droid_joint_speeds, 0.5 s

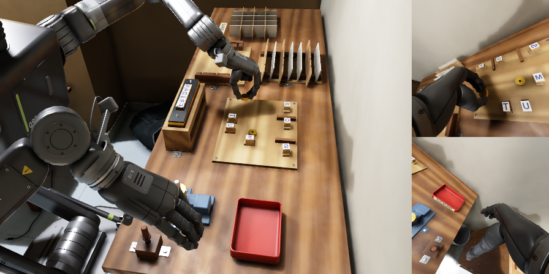R joints 103 66 -68 114 74 -87 46, 503 -295 993, 0 0 -100, 100 0 0, 96, tips 15 -12 123, 21 106 124, 4 106 125, -13 107 122, -28 104 102. L joints 121 47 -115 103 65 -70 84, 582 253 879, 0 -1 -100, -93 -36 0, 16, tips 15 -29 124, 24 -60 125, 6 -60 125, -10 -40 59, -21 -39 54. Torso joints 184. Base. Camera 668 -617 1480, -18 73 -66, 98 19 -6

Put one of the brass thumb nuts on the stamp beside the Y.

[0.00, 0.00, 0.00, 0.00, 0.00, 0.00, 0.00, 0.00, 0.000, 0.000, 0.000, 0.000, 0.000, 0.000, 0.000, 0.000, 0.000, 0.000, 0.000, 0.000, 0.000, 0.000, 0.000, 0.23, -0.26, 0.07, -0.08, 0.45, -0.92, 1.04, 0.98, 0.000, 0.000, 0.000, 0.000, 0.000, 0.000, 0.000, 0.000, 0.000, -0.001, -0.002, -0.003, -0.001, -0.002, -0.004, 0.000, 0.000, 0.000, 0.000]
